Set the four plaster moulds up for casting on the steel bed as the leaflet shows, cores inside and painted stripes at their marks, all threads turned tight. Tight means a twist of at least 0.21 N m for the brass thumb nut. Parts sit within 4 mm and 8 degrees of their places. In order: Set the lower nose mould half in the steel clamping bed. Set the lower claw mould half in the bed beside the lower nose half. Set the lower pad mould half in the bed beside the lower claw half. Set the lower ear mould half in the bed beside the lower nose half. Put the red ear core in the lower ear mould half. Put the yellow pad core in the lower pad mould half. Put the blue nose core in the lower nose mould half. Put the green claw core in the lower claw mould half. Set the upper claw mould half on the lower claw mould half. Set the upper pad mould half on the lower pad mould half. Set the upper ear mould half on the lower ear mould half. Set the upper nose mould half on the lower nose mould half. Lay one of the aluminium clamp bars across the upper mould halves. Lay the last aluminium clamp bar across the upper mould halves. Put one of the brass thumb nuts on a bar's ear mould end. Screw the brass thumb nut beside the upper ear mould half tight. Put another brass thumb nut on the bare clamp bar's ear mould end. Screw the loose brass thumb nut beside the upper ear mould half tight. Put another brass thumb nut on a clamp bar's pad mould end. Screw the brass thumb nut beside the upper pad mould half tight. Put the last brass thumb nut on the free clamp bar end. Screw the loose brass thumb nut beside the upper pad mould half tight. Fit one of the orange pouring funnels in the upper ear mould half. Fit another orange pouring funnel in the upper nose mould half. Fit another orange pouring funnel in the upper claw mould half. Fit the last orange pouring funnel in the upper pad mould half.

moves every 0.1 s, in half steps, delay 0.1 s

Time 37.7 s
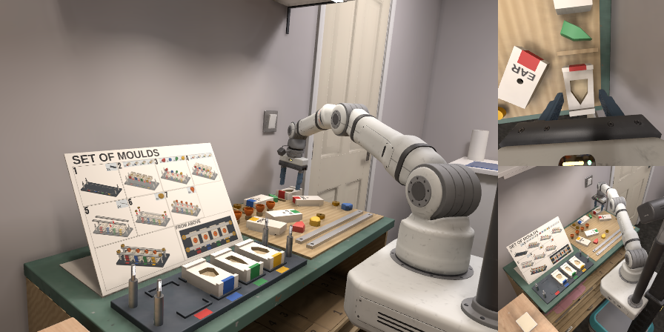C511 R549592624494600505424492565068e578516533

hold
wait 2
R500516500
R500530500
R500538498498500500500
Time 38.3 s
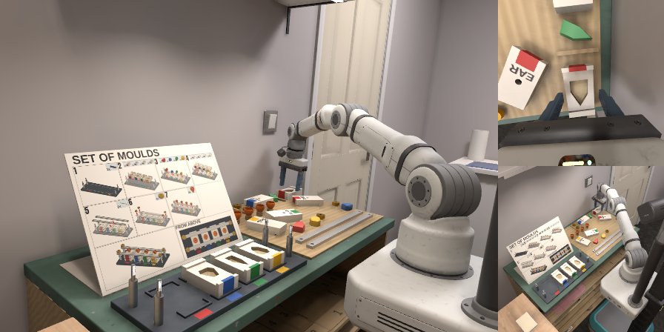C511 R549594624494600505424492565068e578517533

R500532500
R500520500
hold
hold
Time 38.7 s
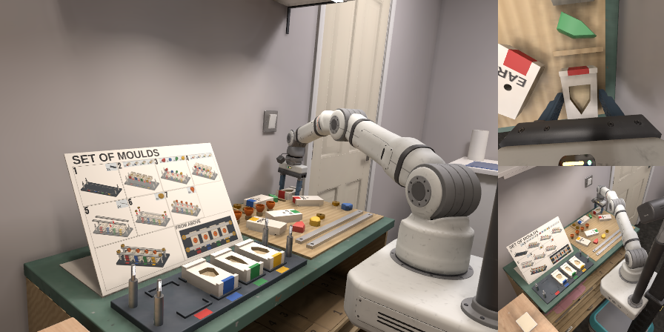C511 R549600624494600505424493565068e577520534

hold
hold
R500500500500500500485
hold
hold
